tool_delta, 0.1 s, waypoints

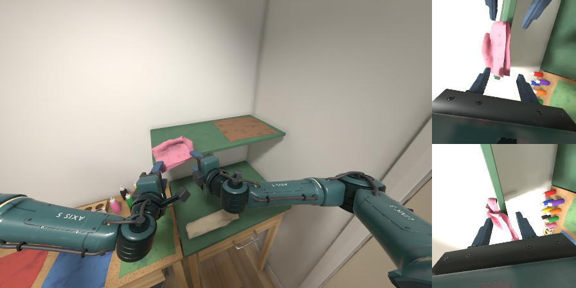R -74 302 402, -56 13 82, 5 99 -12, 50. L -174 312 352, -13 13 98, 5 99 -13, 57. Base. Head -12 30. Camera 1460, 0 50 87, 100 0 0

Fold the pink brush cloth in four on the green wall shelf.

R503498516499500499500 L497498515499501499500 B500500500 E500500
